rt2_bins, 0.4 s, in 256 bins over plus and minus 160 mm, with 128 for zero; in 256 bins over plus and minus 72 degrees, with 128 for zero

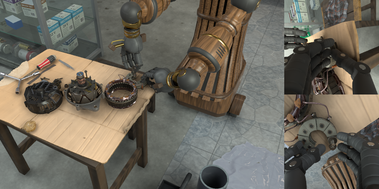R 493 -193 560, 0 0 -100, -51 -86 0, 22, tips 0 -21 145, 23 19 147, 0 19 147, -23 18 147. L 513 -111 526, -30 -79 -54, 20 50 -84, 0, tips 0 7 144, 23 -4 146, 0 -8 147, -23 -8 147. Camera 1271 288 1242, -64 -37 -68, -48 88 -2

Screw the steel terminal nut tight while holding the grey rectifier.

0 127 128 128 128 128 205 210 128 128 128 128 128 128 128 128 128 128 128 128 128 128 128 128 128 128 255 128 128 128 128 128 128 128 128 128 128 128 128
